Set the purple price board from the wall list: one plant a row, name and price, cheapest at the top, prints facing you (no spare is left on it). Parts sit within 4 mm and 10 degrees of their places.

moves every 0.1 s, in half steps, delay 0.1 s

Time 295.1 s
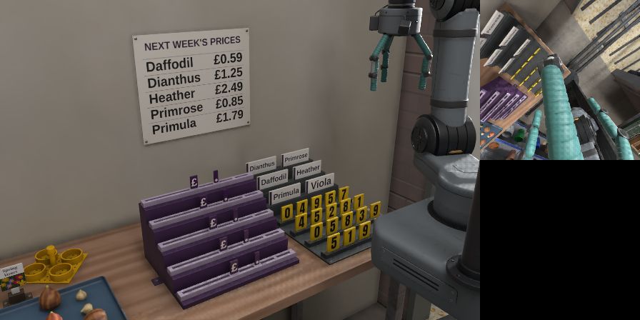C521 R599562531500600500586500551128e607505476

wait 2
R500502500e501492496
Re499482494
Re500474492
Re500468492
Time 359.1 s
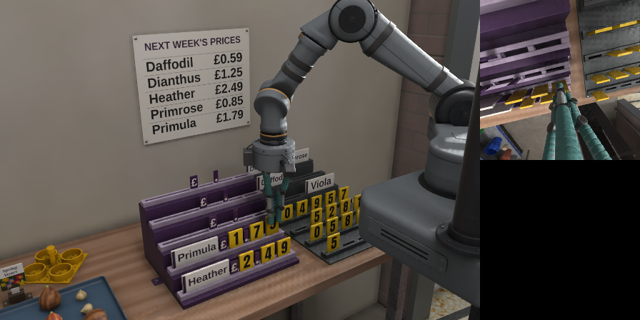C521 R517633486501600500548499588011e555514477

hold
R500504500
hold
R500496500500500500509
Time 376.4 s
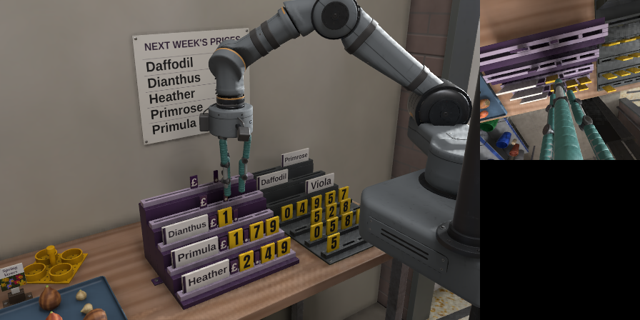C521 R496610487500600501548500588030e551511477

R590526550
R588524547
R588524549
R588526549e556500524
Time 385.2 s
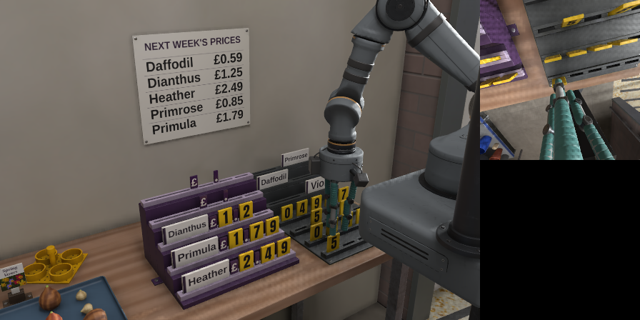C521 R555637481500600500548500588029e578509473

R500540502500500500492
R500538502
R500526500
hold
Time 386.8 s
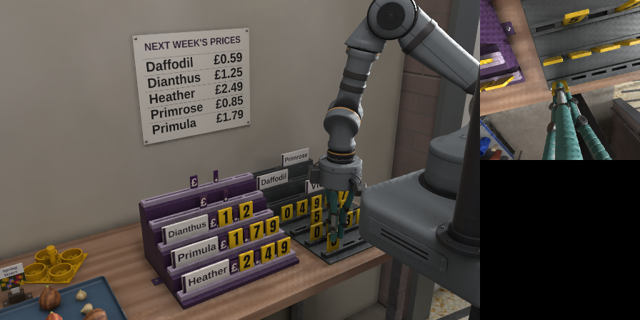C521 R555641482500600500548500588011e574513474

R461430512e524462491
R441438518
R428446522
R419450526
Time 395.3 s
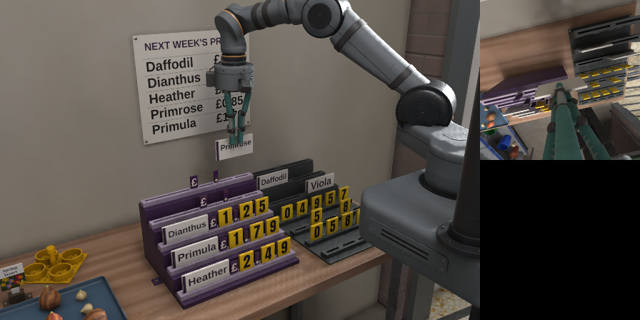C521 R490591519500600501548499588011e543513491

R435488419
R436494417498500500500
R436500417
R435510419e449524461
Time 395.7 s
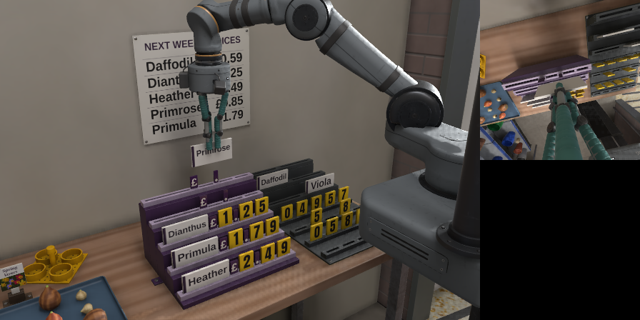C521 R478590503500600501548499588011e534514484

R435520419
R437528421
R440532426
R455538443
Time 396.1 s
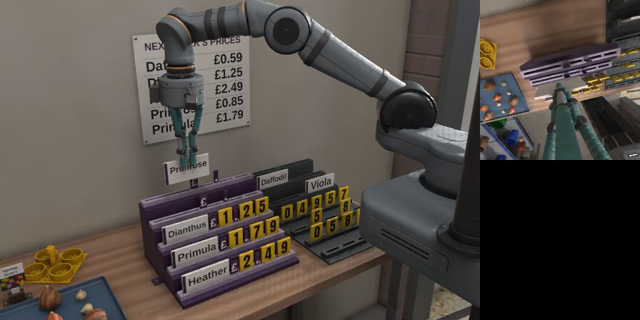C521 R463594485500600500548499588011e522519474

R472536468
R488522487
hold
hold
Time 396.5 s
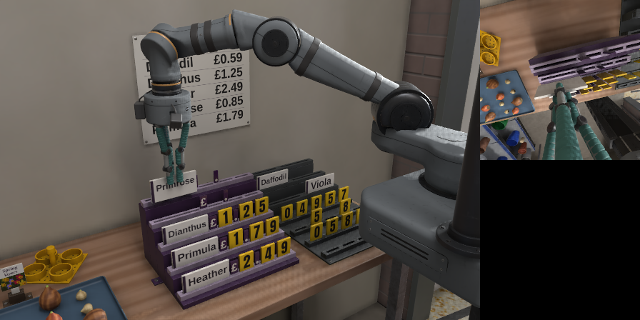C521 R458601478500600501548499588011e516524469

hold
R500538500
R502572500
R502568500
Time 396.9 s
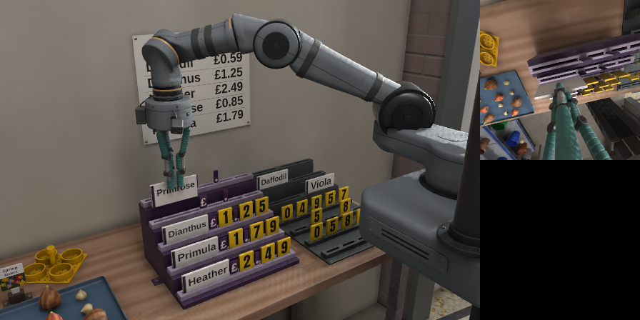C521 R458606478500600501548499588011e516525470

R500544500
R500526498
R500518500500500500510
R502510500
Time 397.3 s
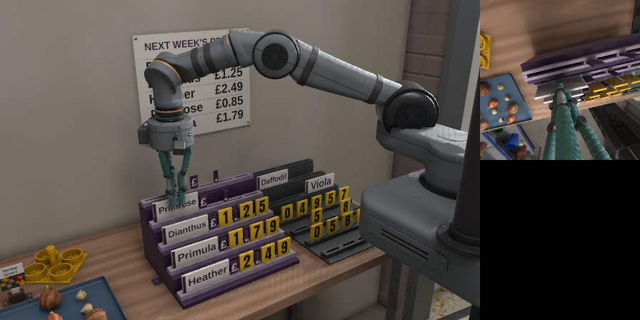C521 R458615478500600501548500588011e516531470

R500504500
hold
R500496500500500500508
R500474500
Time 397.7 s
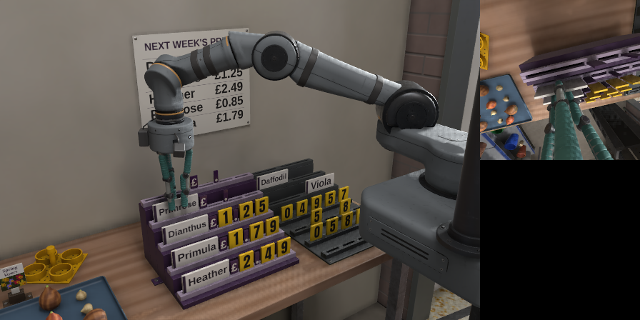C521 R458616478500600500548500588025e516531470

R502452500e506484499
R518436504e520470502
R537434508
R567462512
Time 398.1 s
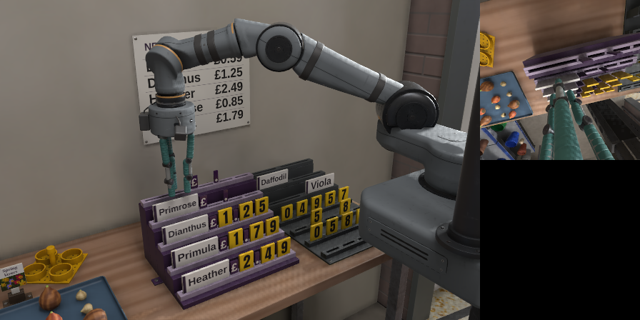C521 R461605479500600501548500588029e518527471

R588498517
R598514519
R598516519
R599520517
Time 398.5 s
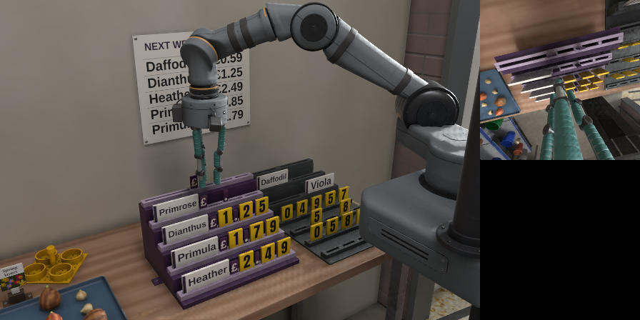C521 R480604483499600501548499588029e535518473

R597522516
R596524518
R596524518
R596524518
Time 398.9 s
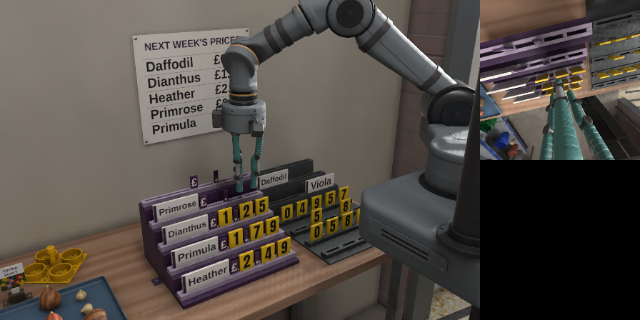C521 R502609486499600501548500588029e553512475

R594524518
R590534517e557498502
R586544516
R585552516
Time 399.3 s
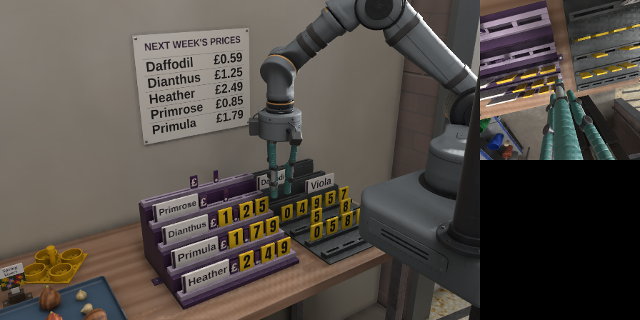C521 R522616490500600501548500588029e568509476

R580556517
R578558517
R574558516
R555554510
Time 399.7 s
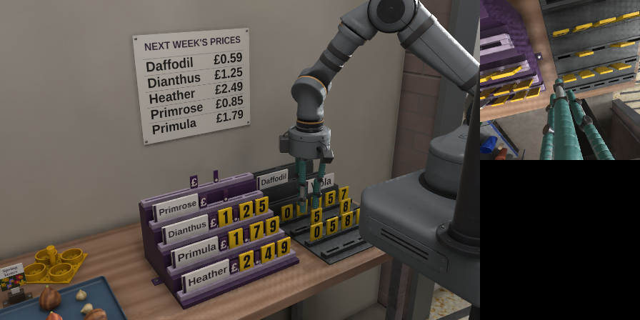C521 R542631494500600500548500588029e576511478

R532544505
R514526503
hold
hold
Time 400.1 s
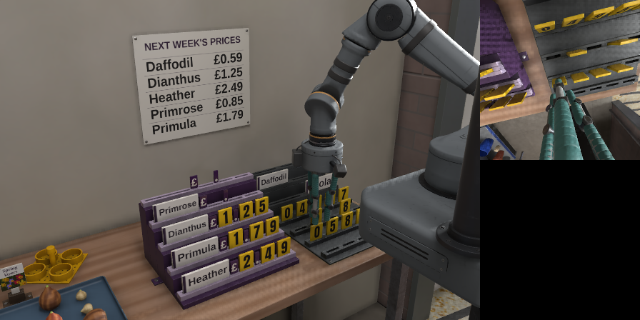C521 R547637495500600500548500588029e576514480

hold
hold
hold
hold
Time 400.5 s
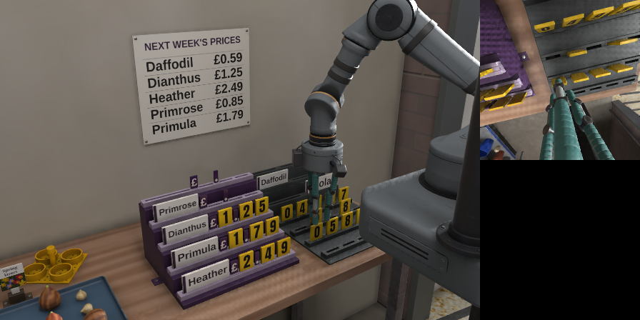C521 R547637495500600500548500588029e576514480

R500520502
R500540502500500500492
R500538502
R500526502
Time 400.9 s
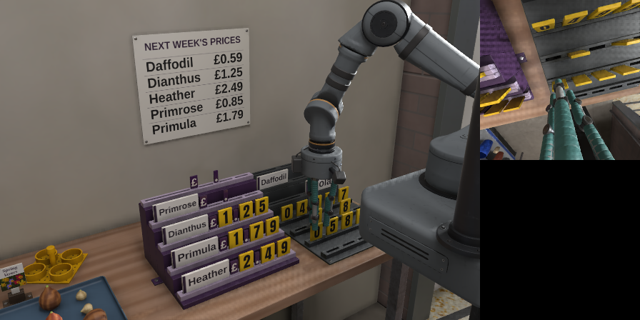C521 R547642495500600500548500588027e574517481

R502512500
hold
R500500500
R500500500500500500478
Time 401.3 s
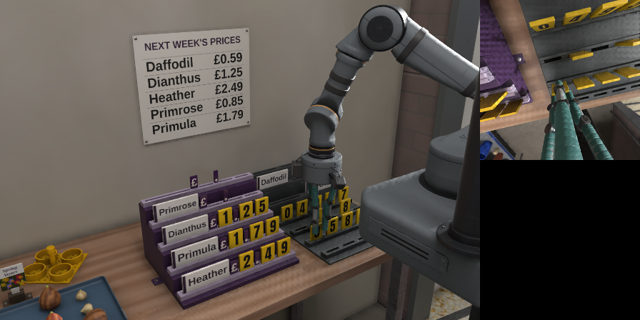C521 R547645495500600500548500588021e573520482

hold
hold
hold
hold
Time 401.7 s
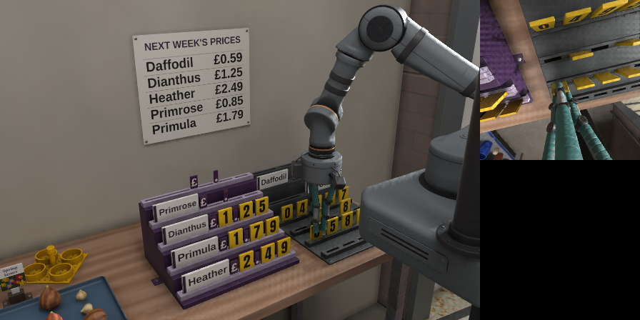C521 R547645495500600500548500588012e573520482

hold
R498496500
R498476500
R496452499
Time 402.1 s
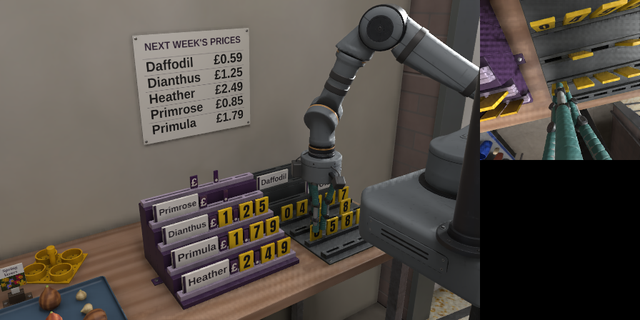C521 R546644495500600500548500588011e573520482

R478434497
R458424497e507464485
R441424498e499474485
R433428496
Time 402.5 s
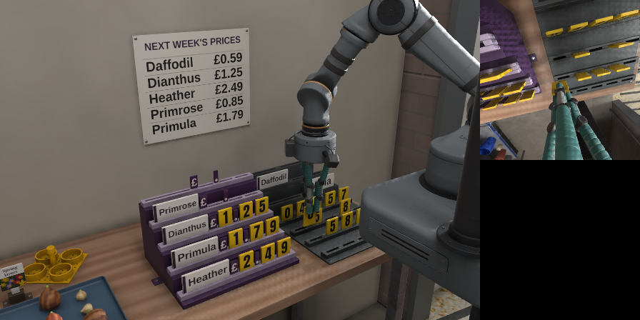C521 R540629495500600500548500588011e576511479

R429432495
R427434497
R421438496
R419444495
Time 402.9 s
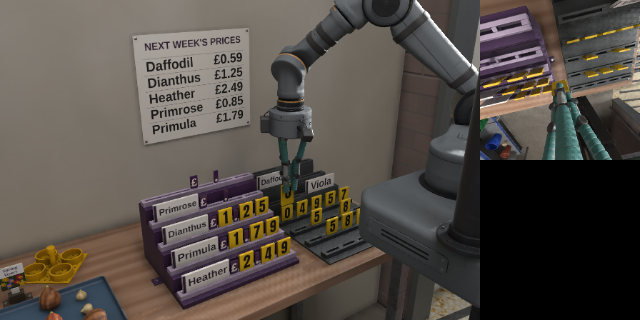C521 R522612494500600500548500588011e570507478

R415454496
R409460495
R405468496
R403474496
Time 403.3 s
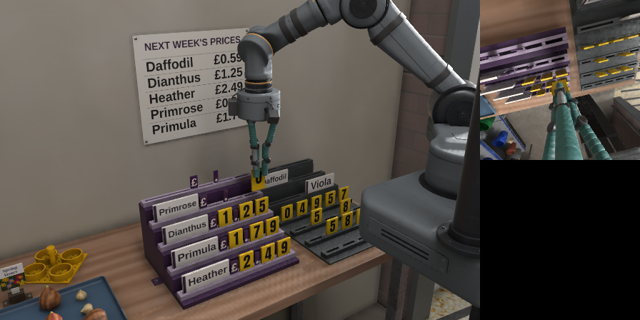C521 R506603493501600500548500588011e560508479

R403478496
R409482495
R429498497
R453514498
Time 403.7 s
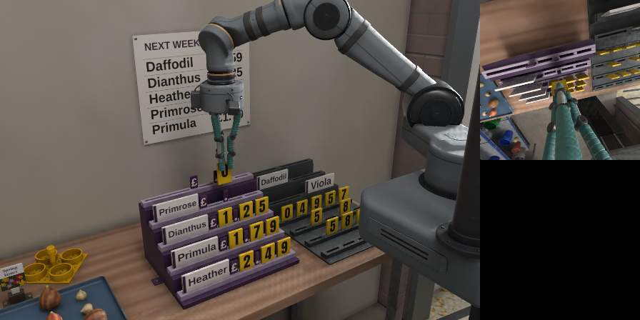C521 R485598492501600500548500588011e543513479

R478512499
hold
hold
hold
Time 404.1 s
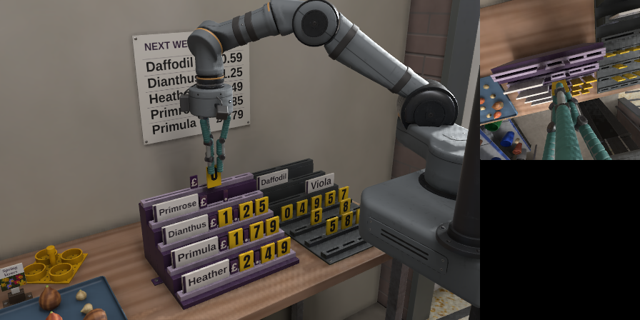C521 R481600492500600500548500588011e537516479

R500540500
R500574500e493538505
R500570500e497536503
R500544502e497522503
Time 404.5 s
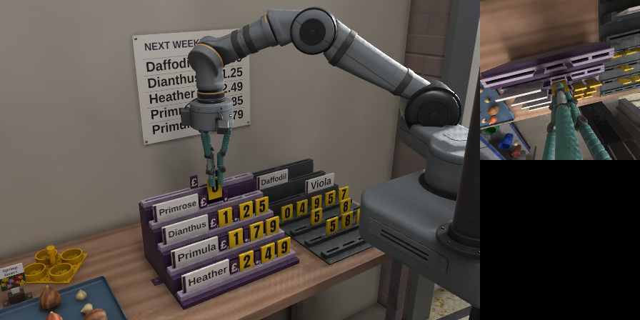C521 R481612492501600500548499588011e536522479

R502528500e502516502
R500520500500500500510
R500510500
hold
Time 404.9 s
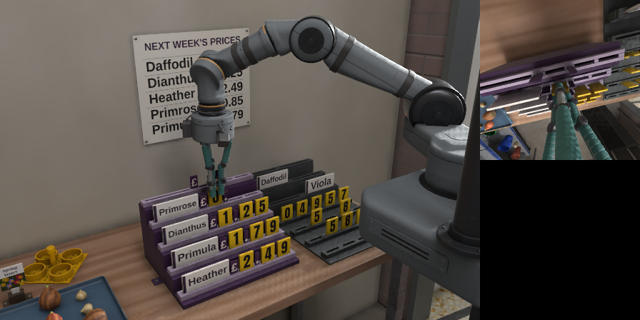C521 R481616492500600500548499588013e536524480

hold
R500496500500500500509
R500476500
R502452500
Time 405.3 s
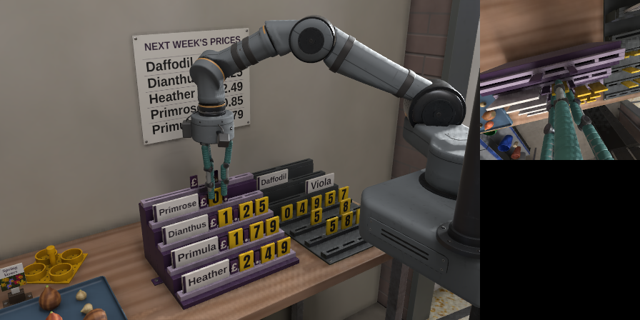C521 R481614492500600500548499588030e536523480

R510430502
R525426505
R555464512500500500500
R583510515
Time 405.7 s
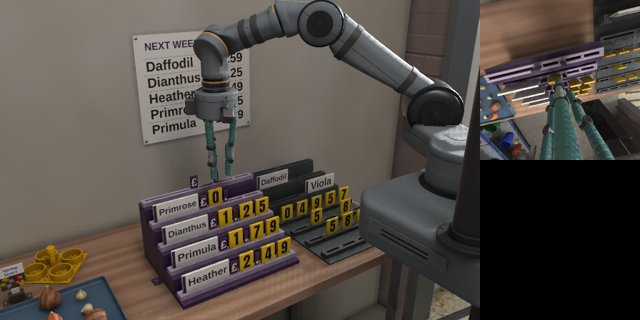C521 R485602493500600501548500588030e540517479

R596532518
R594534518
R592534518
R592536518
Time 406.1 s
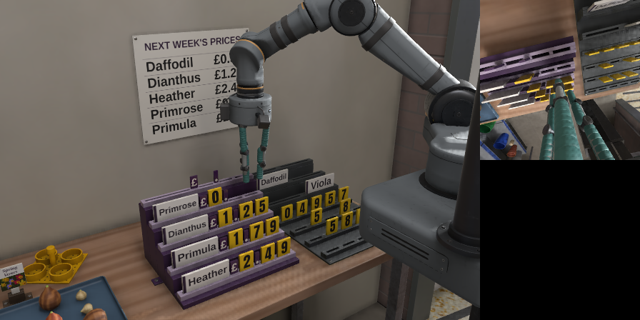C521 R508609497500600501548500588030e559511481

R592534518
R592534518e561498501
R592536518
R592536518
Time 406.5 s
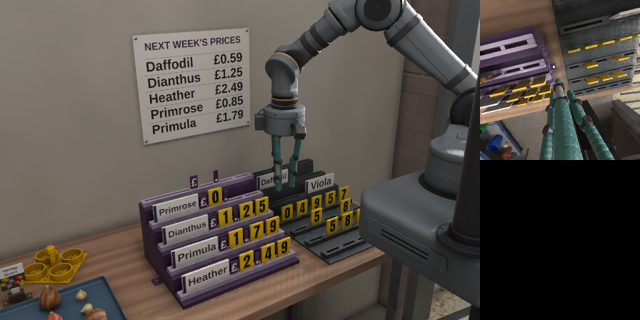C521 R526616501500600500548500588030e570509481

R590536519
R590536519
R592536518
R592536518
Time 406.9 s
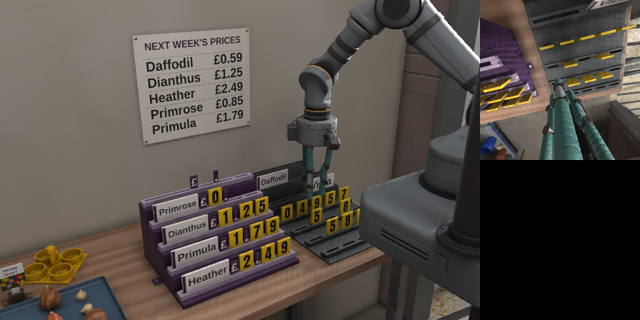C521 R549625505500600500548500588030e583509483

R592538518
R588538519
R567538514
R541534509
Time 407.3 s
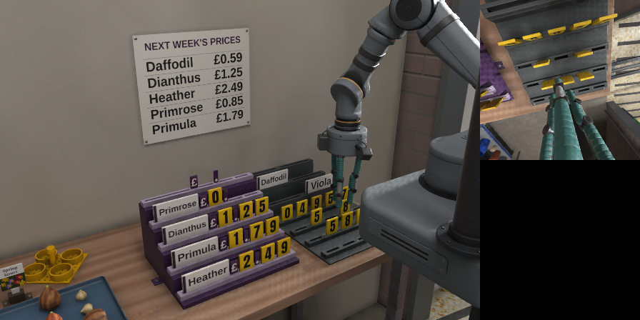C521 R566633509500600500548500588030e590510486

R520522504
hold
hold
hold
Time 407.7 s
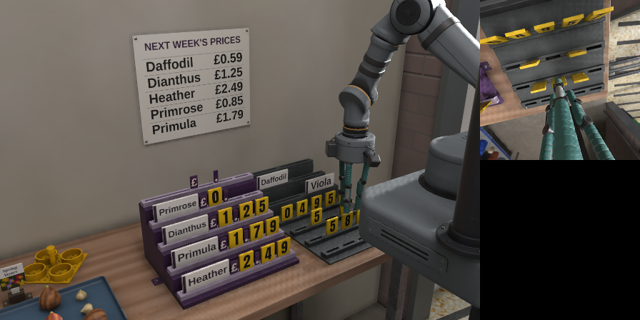C521 R570637509500600500548500588030e592513488

hold
hold
hold
hold
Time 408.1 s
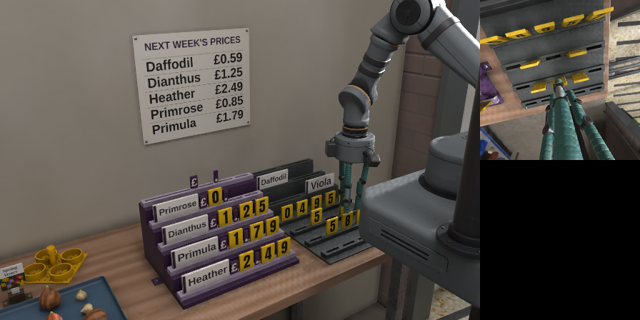C521 R570637509500600500548500588030e592513488

R500504500
R500522500
R500538502502500500492e491530506
R500536502
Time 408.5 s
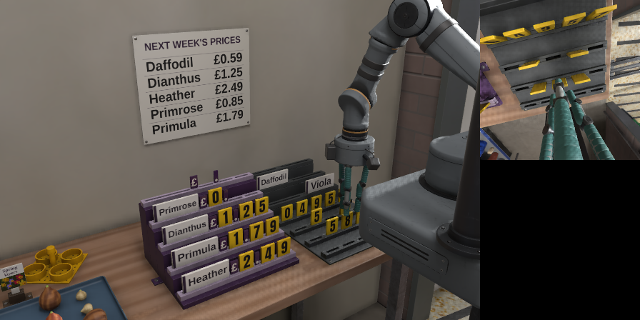C521 R570640509500600500548500588030e591514489

R502524500
R500512500
R500504500
hold
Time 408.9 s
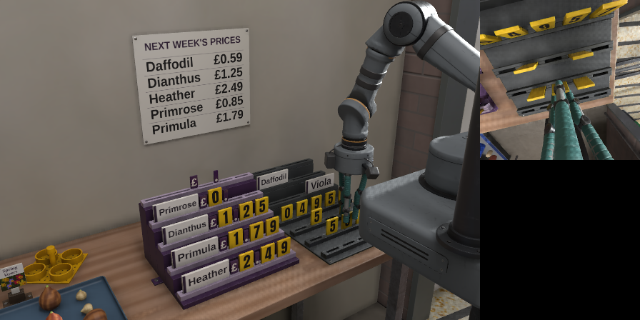C521 R570645510500600501548499588022e589519490

R500500500500500500478
R500500500
hold
hold
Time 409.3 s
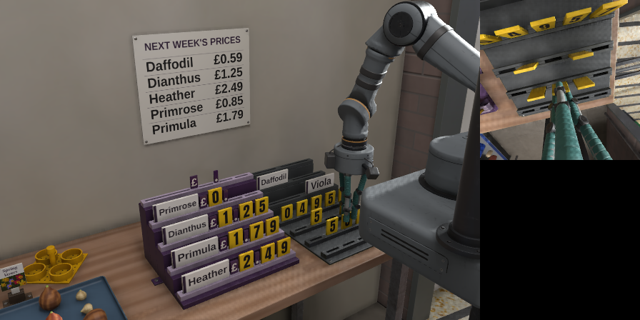C521 R570645510500600501548499588013e589519490

hold
hold
R500496500
R500472500
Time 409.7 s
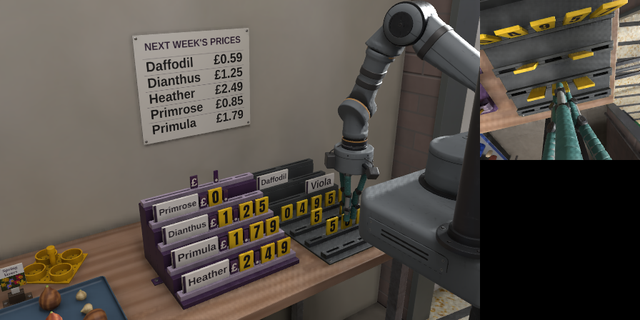C521 R570645509500600501548499588011e589519490

R500444500
R494420499
R482406496
R448420493
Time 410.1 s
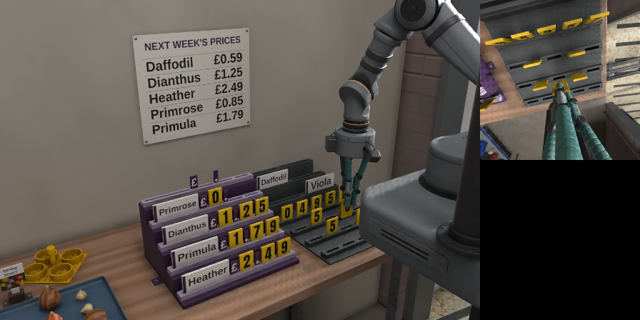C521 R568628509499600501548499588011e595507484

R414442490
R397458486
R393464485498500500500
R395464486e445512499
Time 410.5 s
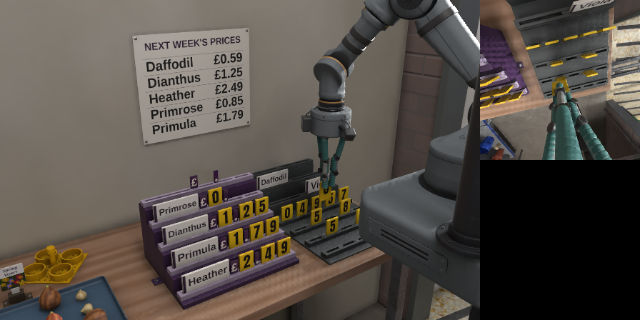C521 R551618507501600501548499588011e588504482

R395462486
R397462486
R396464488
R394464488
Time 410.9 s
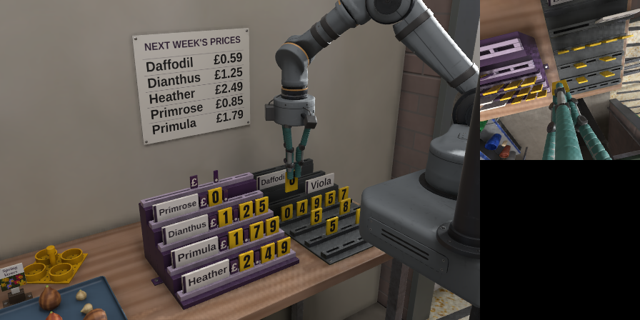C521 R524608504500600500548500588011e572507482

R397464486
R397464486
R401468487
R418484491
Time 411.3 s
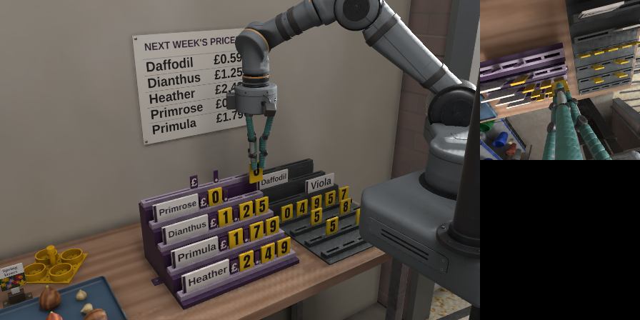C521 R504601501501600500548500588011e559509483

R442500494
R472504498
hold
hold
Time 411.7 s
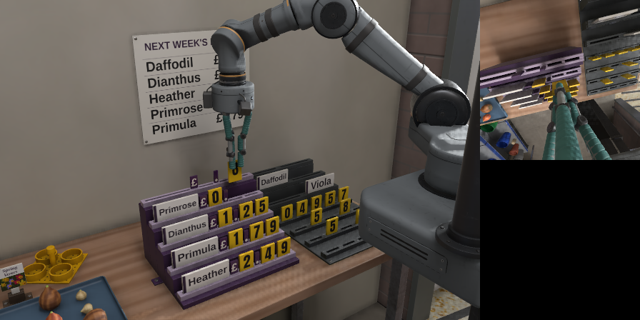C521 R494601500500600500548499588011e548513482

hold
R498538500
R498574500e491536504
R500570500e491536504
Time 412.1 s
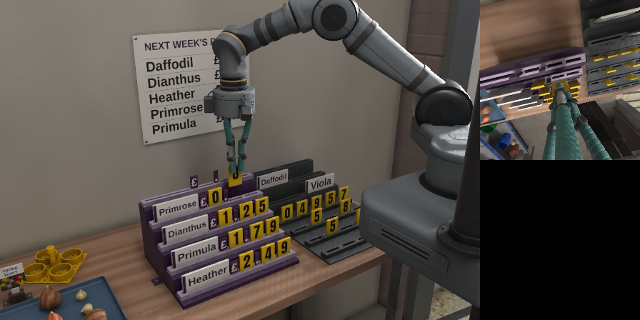C521 R494606500501600500548499588011e548514483

R500544500e495524503
R502526500
R500518500500500502510
R500510500
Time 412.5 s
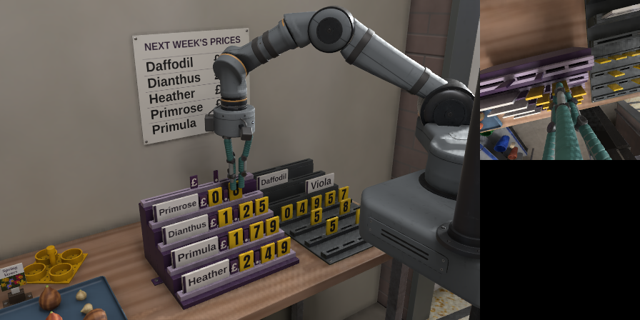C521 R494616500500600500548500588011e546520483

hold
hold
R500496498500500500508
R500476500
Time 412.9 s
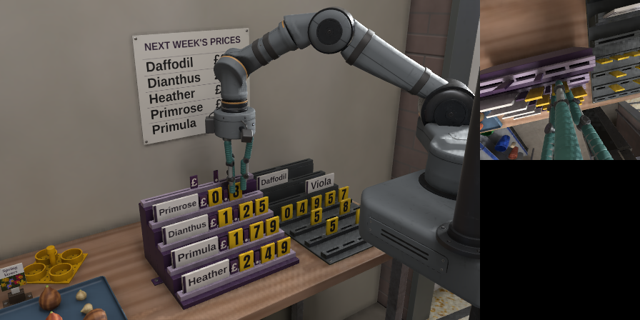C521 R494616500500600500548500588023e546521484

R502452500
R510430500
R527426500
R557464502
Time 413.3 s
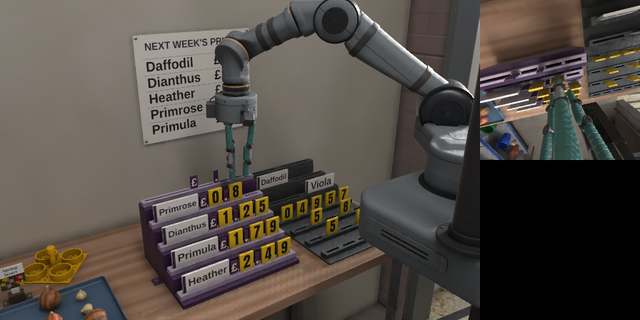C521 R495604500499600500548500588030e549515483

R583512503
R593536505
R591544503
R587548502
